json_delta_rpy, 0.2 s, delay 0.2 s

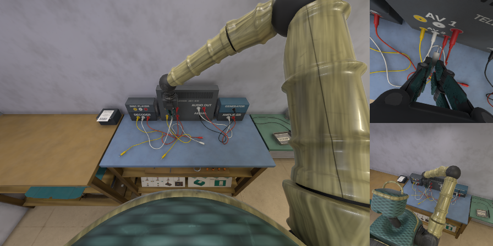R 716 80 150, 11 0 -99, -1 -100 0, 11. Base. Head 0 46. Camera 132 -1 678, 70 0 -72, 0 -100 0

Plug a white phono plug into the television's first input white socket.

{"arm": {"position": {"x": 0.4, "y": 0.1, "z": 0.0}, "grip": 0.00}}
